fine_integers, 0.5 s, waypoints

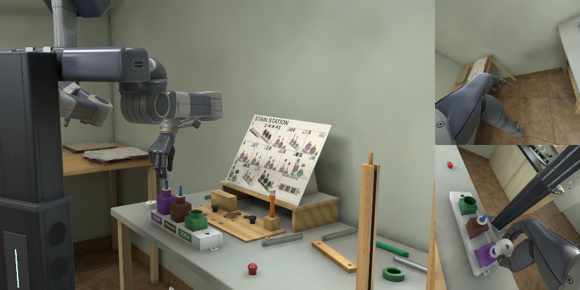R 450 -29 182, 0 0 -100, -99 -13 0, 34, tips 16 21 125, 24 70 125, 6 70 125, -10 43 56, -22 41 51. L 543 458 328, 0 0 -100, -100 0 0, 96, tips 15 12 123, 21 -106 124, 4 -106 125, -13 -107 122, -28 -104 102. Base. Camera -936 -930 564, 88 44 -17, 45 -89 0
44992,-2889,18221,23649,-20655,23,3388,1602,2108,12451,2420,7025,12548,617,6968,12528,-1002,4279,5555,-2168,4141,5064,54261,45849,32820,22205,-22199,-30,9600,1507,1199,12309,2109,-10566,12424,401,-10620,12530,-1253,-10690,12154,-2813,-10437,10222,0,0,0

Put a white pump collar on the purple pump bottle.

45021,-2924,15173,23645,-20643,35,1901,1695,3506,12156,2319,6303,12333,647,6365,12342,-1022,4304,5518,-2127,4140,5068,54267,45845,32821,22214,-22208,-29,9600,1507,1199,12309,2109,-10566,12423,401,-10619,12530,-1253,-10691,12154,-2813,-10437,10222,6,-15,1
